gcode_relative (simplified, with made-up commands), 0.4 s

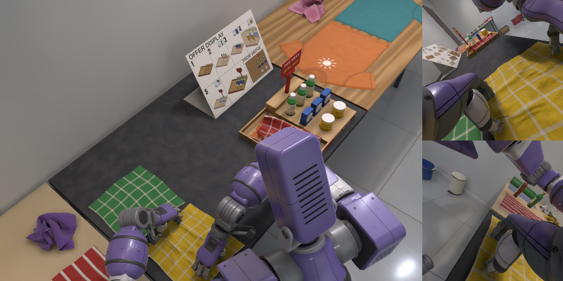R 270 200 15, 0 0 -100, -35 94 0, 56, tips 15 11 124, 21 82 125, 4 82 125, -13 83 121. L 461 263 15, 1 -1 -100, -35 94 -1, 56, tips 15 -11 125, 21 -82 125, 4 -82 125, -13 -83 122. Base. Camera -193 411 1256, 57 -28 -77, -47 -88 -3

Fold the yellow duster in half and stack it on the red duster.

T1 G91 G1 X2.1 Y-4.7 Z-0.3 A0.0 B0.0 C0.0 S34.6
T1 M100 (thumb) 0.0 12.2 -0.3
T1 M100 (index) 0.1 -12.1 0.0
T1 M100 (middle) 0.4 -11.9 -0.4
T1 M100 (ring) 0.0 -12.6 0.0
T2 G91 G1 X1.5 Y-4.1 Z0.3 A0.0 B0.0 C0.0 S35.3
T2 M100 (thumb) 0.2 -11.8 -0.2
T2 M100 (index) 0.0 12.1 0.0
T2 M100 (middle) 0.0 12.1 -0.1
T2 M100 (ring) 0.0 12.5 0.1
M100 (base) -0.1 0.3 0.0
